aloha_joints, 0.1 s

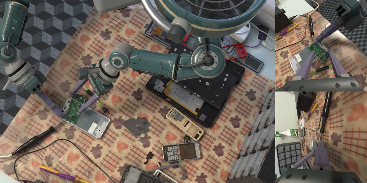R joints 49 8 -37 46 -96 60 17, 469 31 21, 20 81 -55, -13 -54 -83, 0. L joints 70 42 -96 114 -145 54 58, 410 63 30, 55 -32 -77, -51 -86 0, 50. Torso joints 456. Camera 600 310 1056, -28 -10 -95, -50 87 6
[1.228, 0.724, -1.673, 1.982, -2.535, 0.936, 1.020, 0.62, 0.849, 0.132, -0.648, 0.804, -1.668, 1.056, 0.299, 0.00, 0.456]

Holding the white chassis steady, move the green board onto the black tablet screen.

[1.170, 0.648, -1.628, 2.022, -2.648, 1.156, 1.239, 0.62, 0.846, 0.132, -0.651, 0.803, -1.672, 1.054, 0.303, 0.00, 0.456]
